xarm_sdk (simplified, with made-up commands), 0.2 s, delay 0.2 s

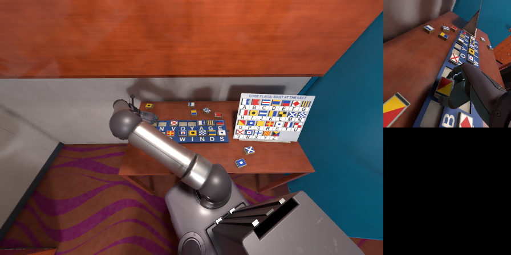R 637 87 46, 18 -8 -98, -47 -88 -1, 33, tips 15 14 124, 15 80 125, 6 45 63, -10 43 56, -22 42 51. Base. Camera 7 120 746, 52 -29 -81, -48 -88 0
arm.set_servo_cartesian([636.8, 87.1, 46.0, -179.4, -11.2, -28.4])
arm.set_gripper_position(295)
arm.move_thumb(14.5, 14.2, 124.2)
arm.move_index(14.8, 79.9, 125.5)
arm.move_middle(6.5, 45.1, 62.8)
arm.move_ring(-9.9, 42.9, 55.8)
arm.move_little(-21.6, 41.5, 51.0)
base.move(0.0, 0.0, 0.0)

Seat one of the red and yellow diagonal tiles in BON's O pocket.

arm.set_servo_cartesian([638.5, 85.0, 37.4, -179.3, -12.9, -28.7])
arm.set_gripper_position(160)
arm.move_thumb(16.0, 27.9, 122.4)
arm.move_index(16.0, 66.3, 123.7)
arm.move_middle(6.5, 44.3, 63.3)
arm.move_ring(-10.0, 43.1, 55.4)
arm.move_little(-21.0, 40.7, 51.8)
base.move(-0.1, 0.1, 0.0)
